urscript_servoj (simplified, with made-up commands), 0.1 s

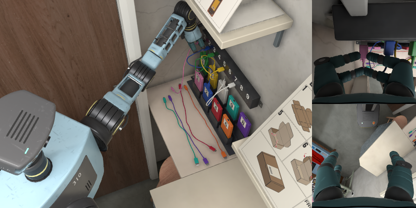R joints 150 29 -103 96 144 -103 -23, 329 -83 565, 0 0 -100, 0 100 0, 112, tips 19 -66 131, 19 66 131, -19 66 131, -19 -66 131. L joints -24 63 91 55 31 -101 62, 104 824 287, 13 23 -96, 75 -65 -6, 9, tips 19 11 107, 19 -14 109, -19 -5 107, -19 5 107. Torso joints 850. Base. Camera 502 -124 1240, -34 50 -80, 87 49 -6
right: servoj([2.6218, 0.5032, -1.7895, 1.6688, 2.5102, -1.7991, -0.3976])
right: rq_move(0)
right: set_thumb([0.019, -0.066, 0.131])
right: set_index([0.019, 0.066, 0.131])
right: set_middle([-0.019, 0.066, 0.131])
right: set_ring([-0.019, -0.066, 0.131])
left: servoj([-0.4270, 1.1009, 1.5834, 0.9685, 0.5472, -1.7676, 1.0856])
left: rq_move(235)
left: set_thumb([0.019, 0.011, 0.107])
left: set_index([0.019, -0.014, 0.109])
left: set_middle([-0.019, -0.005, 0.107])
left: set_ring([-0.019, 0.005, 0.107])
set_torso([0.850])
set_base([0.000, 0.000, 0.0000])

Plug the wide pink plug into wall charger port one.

right: servoj([2.6200, 0.4985, -1.7900, 1.6645, 2.5096, -1.7988, -0.3983])
left: servoj([-0.4282, 1.0997, 1.5842, 0.9727, 0.5461, -1.7721, 1.0879])
left: rq_move(255)
left: set_thumb([0.019, -0.001, 0.099])
left: set_index([0.019, 0.007, 0.092])
left: set_middle([-0.019, 0.010, 0.092])
left: set_ring([-0.019, -0.009, 0.093])
set_base([0.000, 0.000, -0.0007])
